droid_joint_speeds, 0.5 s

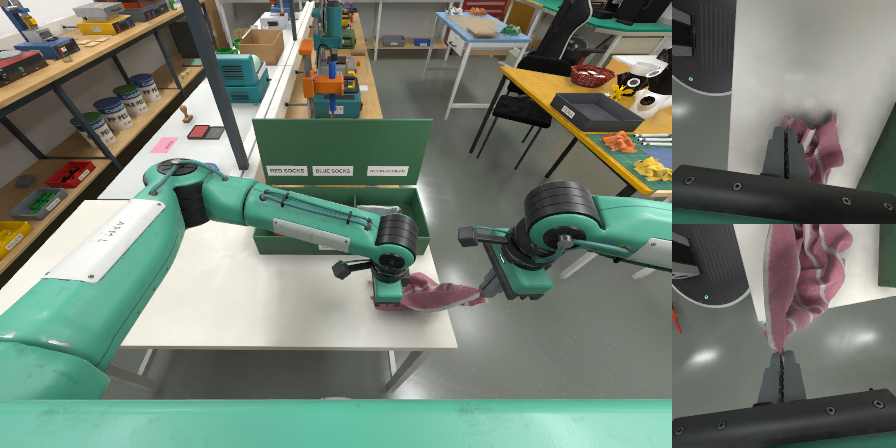R joints 96 73 -101 142 -93 86 -21, 363 -295 180, 0 0 -100, 100 -2 0, 2. L joints 80 5 -98 109 77 -85 15, 393 -100 89, 1 0 -100, 100 -1 1, 2. Torso joints 697. Base. Head 0 49. Camera 133 -3 636, 66 0 -75, 0 -100 0

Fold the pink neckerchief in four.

[0.10, -0.21, 0.12, -0.05, 0.20, 0.10, 0.16, 0.95, 0.22, 0.22, 0.18, 0.26, 0.26, -0.12, 0.00, 1.00, -0.013, 0.000, 0.000, 0.000, 0.00, 0.00]
